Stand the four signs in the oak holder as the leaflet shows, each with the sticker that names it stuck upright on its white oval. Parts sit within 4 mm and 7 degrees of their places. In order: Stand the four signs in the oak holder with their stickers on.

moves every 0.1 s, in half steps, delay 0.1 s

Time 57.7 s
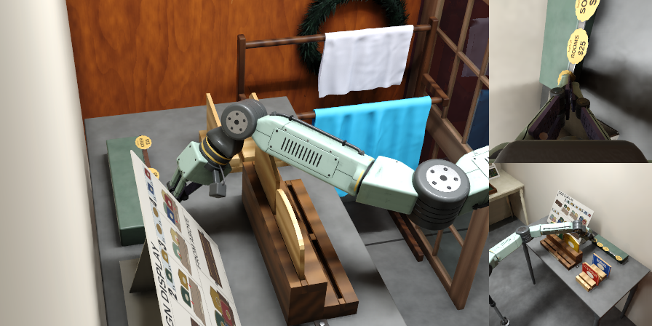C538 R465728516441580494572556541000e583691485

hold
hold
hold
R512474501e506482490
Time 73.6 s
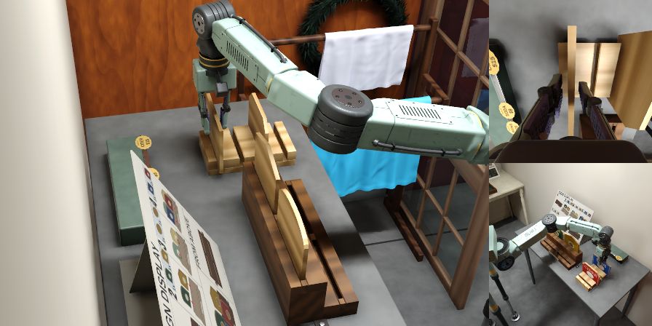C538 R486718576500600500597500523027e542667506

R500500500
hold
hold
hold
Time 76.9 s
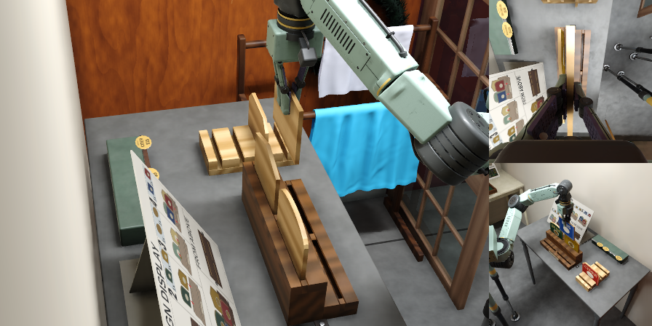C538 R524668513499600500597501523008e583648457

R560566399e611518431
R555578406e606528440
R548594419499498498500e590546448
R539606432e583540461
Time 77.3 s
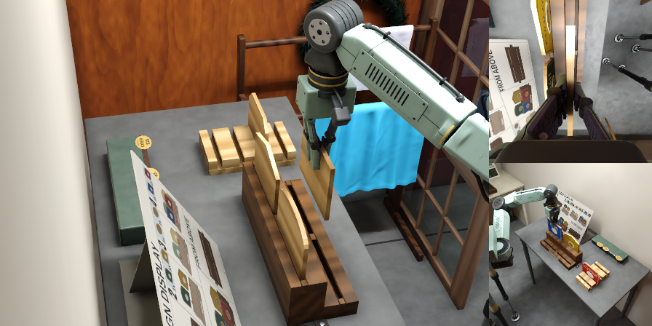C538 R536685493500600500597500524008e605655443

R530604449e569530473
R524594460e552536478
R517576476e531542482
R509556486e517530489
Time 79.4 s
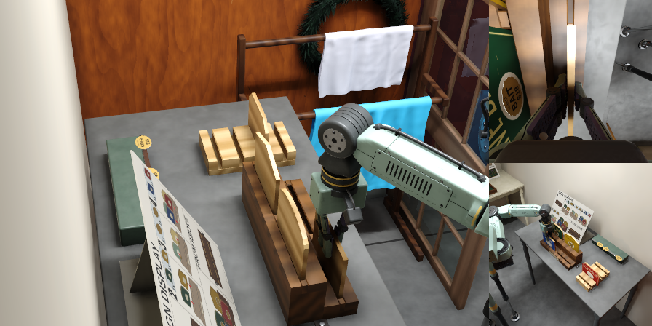C538 R541719484501600501597499524016e617669436

hold
hold
R500484500
R500456500
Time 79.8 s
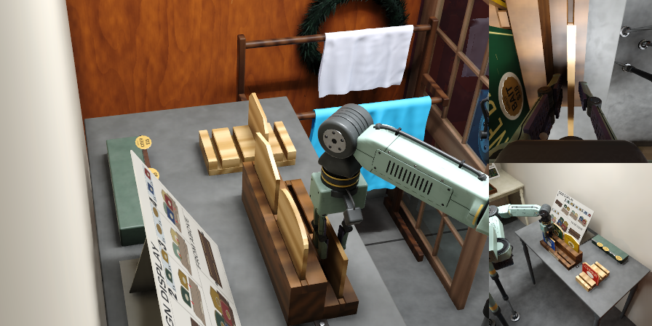C538 R541718484501600501597499524027e617669436

R499430503
R497418511e489456513
R491416530e473450518
R481416555e455444526
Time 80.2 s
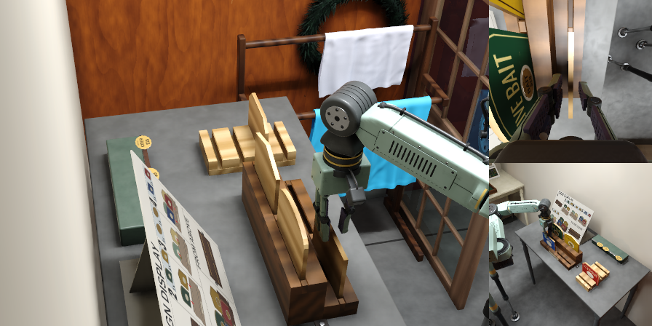C538 R541704485500600501597500524027e614660439

R473426582e435440536
R467438605e418444545
R463450619e394472548
R458460628e387480556
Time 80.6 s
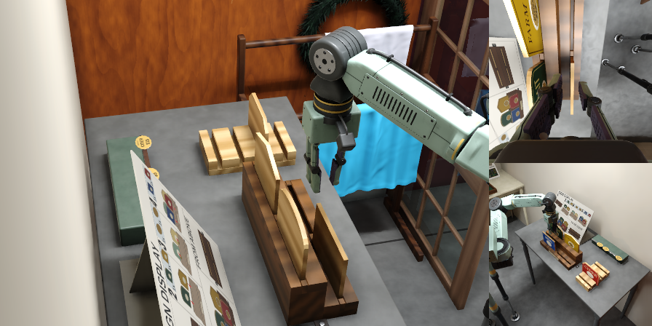C538 R535689504501600500597499524027e597650448

R456472629e398470569
R459478629e410462578
R460484631501502502500e401486583
R458490632e398502589
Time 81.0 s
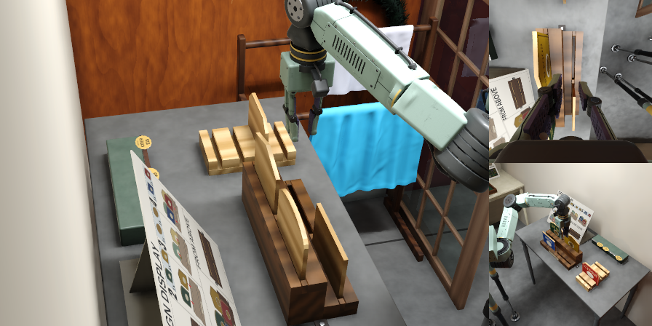C538 R526682530501600500597499523027e576644464

R457498633501500502500e407498598
R457502630e426490604
R459514625e425514602
R463532614e429534593
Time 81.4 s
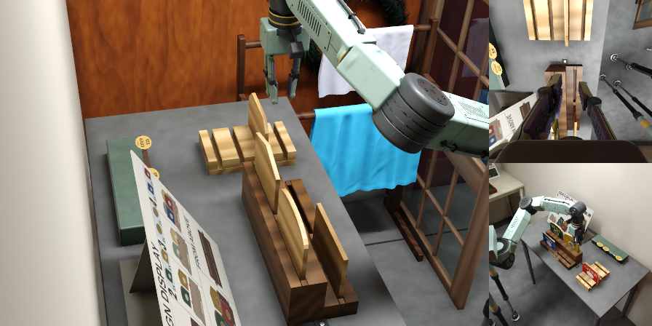C538 R517682558501600500597499523027e558645485

R467552601501500502500
R475566578
R480568558
R485560537
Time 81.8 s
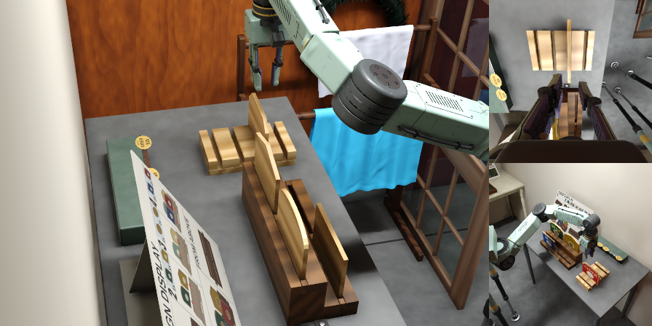C538 R512693578501600500597499523027e548652500

R491538518e491514509
R497518506
R500504500
hold
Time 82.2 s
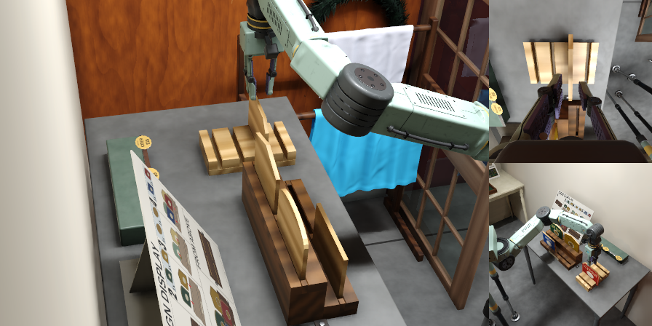C538 R510699582500600500597500523027e547654501

hold
hold
R499526498
R499554498
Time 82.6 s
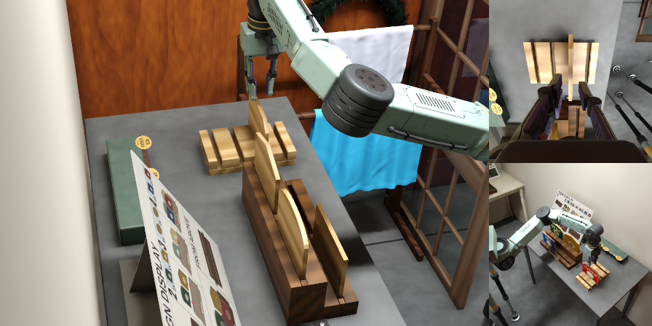C538 R510700582500600500597500523027e547655500

R499566498e493526490
R500562500e495520494
R501552502
R500542500
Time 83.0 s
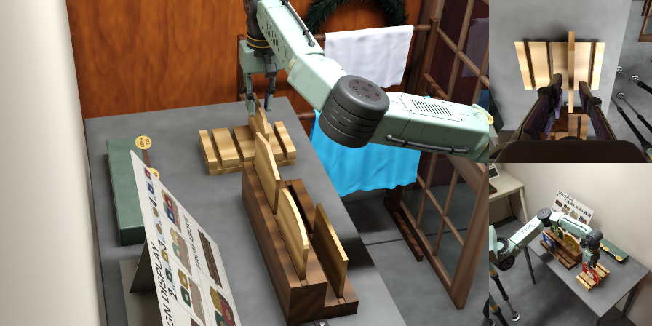C538 R510713581500600500597500523027e545660499

R500524500
hold
R500500500
R500500500500500500474
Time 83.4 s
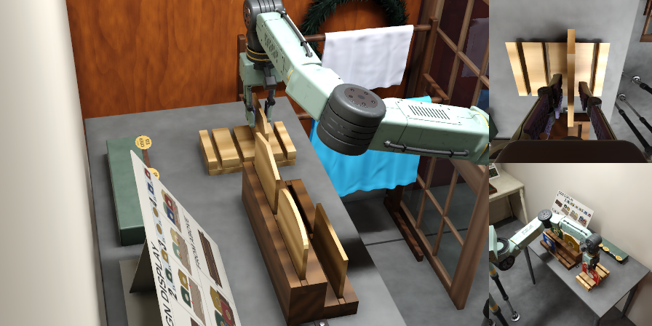C538 R510717582500600500597500523027e545662499

hold
hold
hold
hold
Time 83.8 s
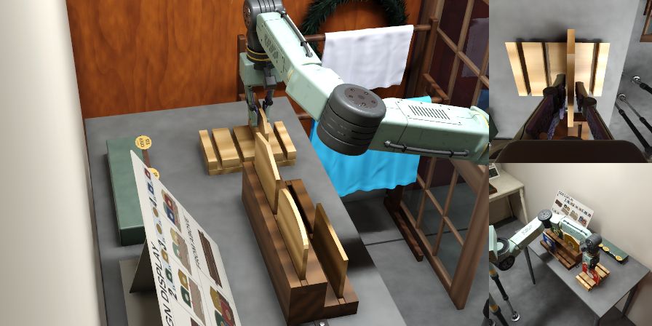C538 R510717582500600500597500523008e545662499

hold
hold
hold
hold
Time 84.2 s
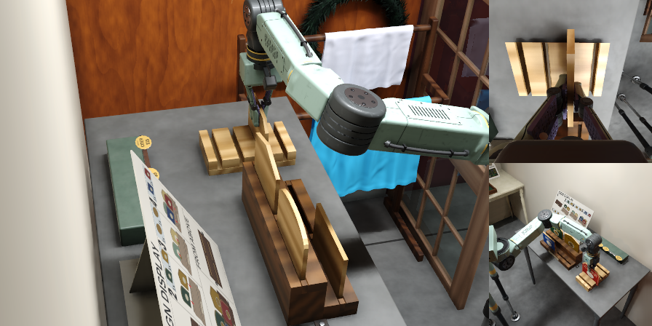C538 R510717582500600500597500523008e545662499

hold
R500468500
R499436498
R503412489e515458499
R509410475e521454489
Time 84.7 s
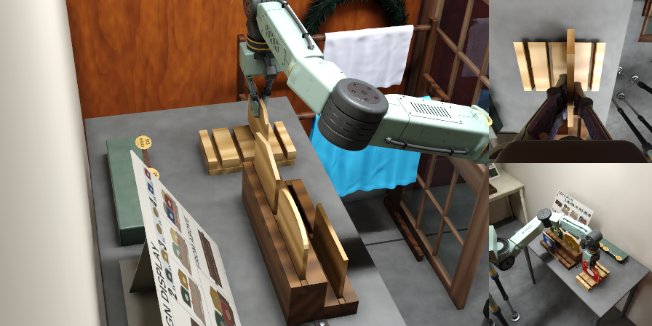C538 R510709581500600500597500523008e546660499

R519416450e530460462
R528426424e537468438
R538444395e550478411
R545464378e559492397
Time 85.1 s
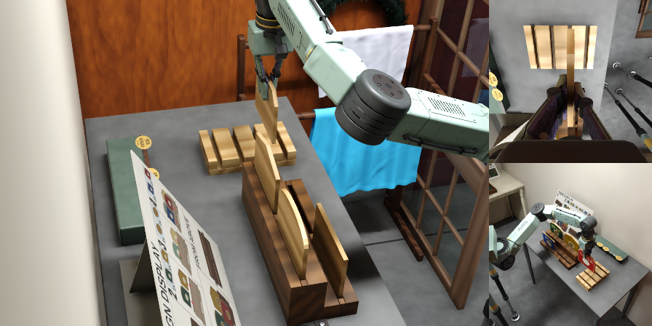C538 R516691566499600501597501523008e555650486

R547482370e569506390
R548496367e575514393
R545518379e574528400
R539540396e565538417
